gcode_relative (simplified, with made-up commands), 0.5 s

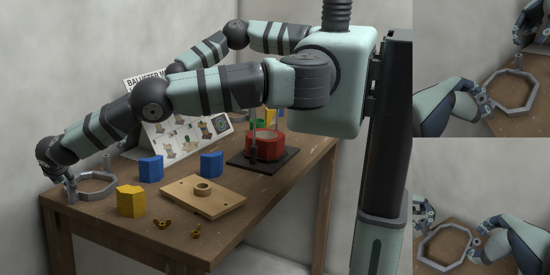R 633 84 112, 4 59 -80, 100 -6 1, 38, tips 12 14 104, 20 65 105, 6 65 105, -8 34 56. L 646 256 58, -14 -44 -89, -94 33 -1, 12, tips 12 -27 104, 20 -50 104, 5 -55 105, -8 -36 47. Base. Camera -100 1079 598, 37 -85 -36, -92 -40 0

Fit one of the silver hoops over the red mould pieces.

T1 G91 G1 X15.9 Y1.8 Z-28.8 A0.0 B0.1 C0.8 S37.6
T2 G91 G1 X0.0 Y0.0 Z0.0 A0.0 B0.0 C0.0 S15.0
T2 M100 (thumb) -8.1 21.4 8.2
T2 M100 (index) 1.4 -6.5 2.2
T2 M100 (middle) -0.3 -16.0 7.1
